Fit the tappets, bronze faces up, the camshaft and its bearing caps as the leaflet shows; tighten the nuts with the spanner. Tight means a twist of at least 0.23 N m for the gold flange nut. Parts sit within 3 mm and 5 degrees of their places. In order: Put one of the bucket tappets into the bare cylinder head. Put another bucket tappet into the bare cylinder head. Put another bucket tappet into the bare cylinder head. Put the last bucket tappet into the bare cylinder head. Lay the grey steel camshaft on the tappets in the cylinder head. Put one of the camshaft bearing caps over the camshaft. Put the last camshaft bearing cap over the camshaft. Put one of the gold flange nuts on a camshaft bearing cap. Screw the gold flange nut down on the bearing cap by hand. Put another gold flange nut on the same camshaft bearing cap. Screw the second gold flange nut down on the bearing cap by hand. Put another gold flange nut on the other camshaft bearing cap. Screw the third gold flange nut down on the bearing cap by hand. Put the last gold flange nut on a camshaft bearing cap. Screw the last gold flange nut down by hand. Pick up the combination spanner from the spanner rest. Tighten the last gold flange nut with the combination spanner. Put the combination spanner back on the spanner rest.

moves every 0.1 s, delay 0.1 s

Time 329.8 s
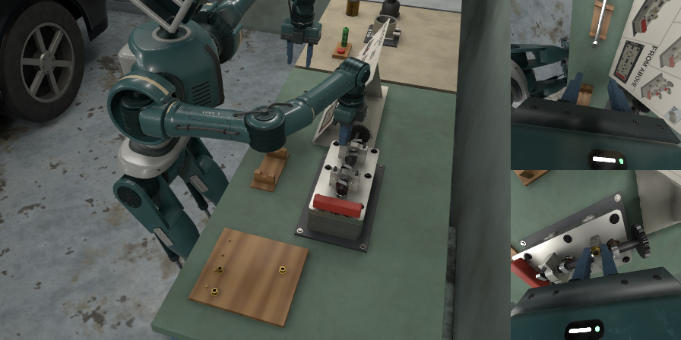C541 R561705524500600499527500596019e506658474 L532683591500600500595500468047e513637664

R500500500500454500481
R500500500500472500500
hold
hold
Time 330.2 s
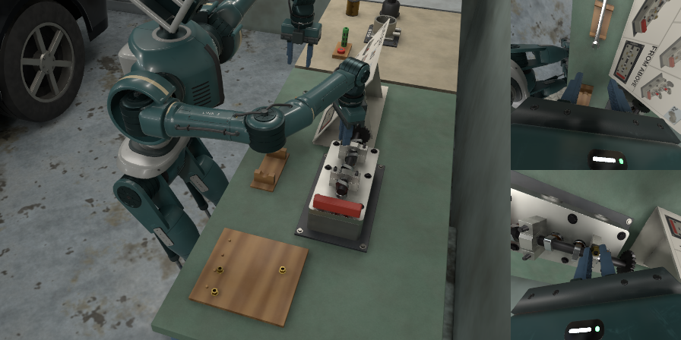C541 R561705524500600499473501596014e506658474 L532683591500600500595500468047e513637664

hold
hold
R500500500500525500500
R500500500500550500500
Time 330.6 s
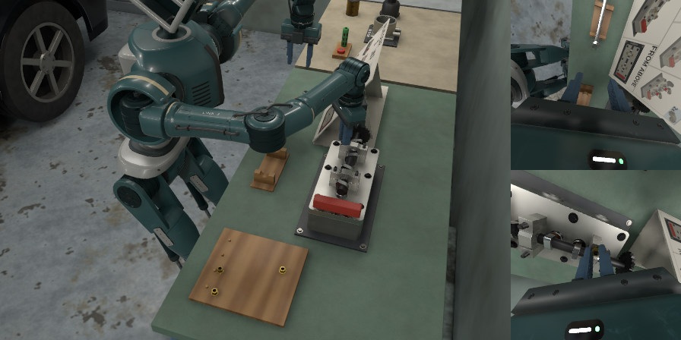C541 R561705524500600499485501599012e506658474 L532683591500600500595500468047e513637664

R500500500500561500500
R500500500500562500500
R500500500500562500500
R500500500500562500500
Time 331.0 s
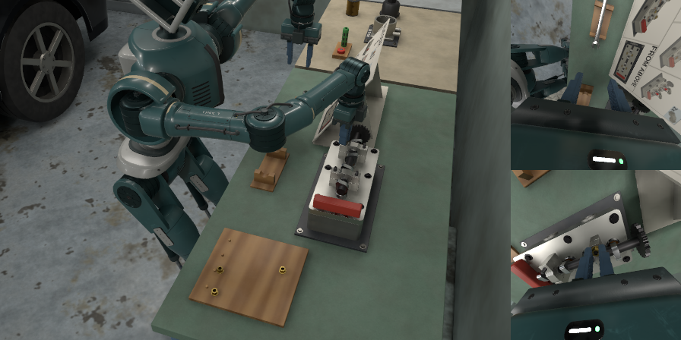C541 R561705525500600500567500574012e506658474 L532683591500600500595500468047e513637664

R500500500500562500500
R500500499500562500500
R500500499500562500500
R500500499500562500500
